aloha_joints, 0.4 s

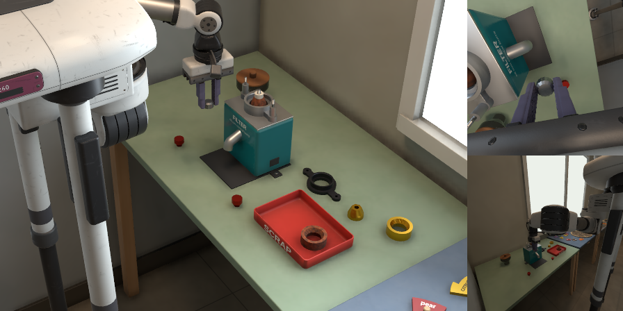R joints -94 104 95 125 81 78 -113, 577 209 181, 0 0 -100, -99 12 0, 25. Torso joints 667. Base. Camera -245 -1120 1212, 44 66 -61, 83 -55 2
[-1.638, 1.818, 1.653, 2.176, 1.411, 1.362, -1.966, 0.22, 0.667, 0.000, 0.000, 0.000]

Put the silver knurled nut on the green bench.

[-1.814, 1.701, 1.875, 2.263, 1.661, 1.250, -1.270, 0.00, 0.667, 0.000, 0.000, 0.000]
